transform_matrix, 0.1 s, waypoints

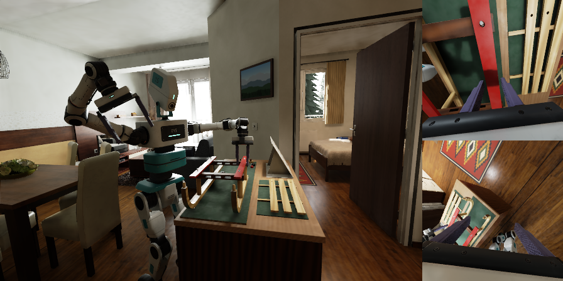R 408 -435 445, 26 32 -91, -60 -69 -42, 128. L 551 174 190, 9 -24 -97, 93 37 0, 48. Base. Camera 1106 -858 504, -60 79 -14, 80 60 -5
right matrix: 0.759 -0.596 0.263 0.408 -0.651 -0.687 0.322 -0.435 -0.011 -0.416 -0.909 0.445; gripper: 0.128
left matrix: -0.359 0.929 0.094 0.551 0.898 0.371 -0.238 0.174 -0.256 -0.001 -0.967 0.190; gripper: 0.048
base: 0.000 0.000 0.000

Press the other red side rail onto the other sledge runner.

right matrix: 0.756 -0.599 0.263 0.407 -0.654 -0.686 0.317 -0.435 -0.010 -0.412 -0.911 0.445
left matrix: -0.354 0.931 0.087 0.551 0.903 0.364 -0.229 0.174 -0.245 -0.003 -0.970 0.186; gripper: 0.008
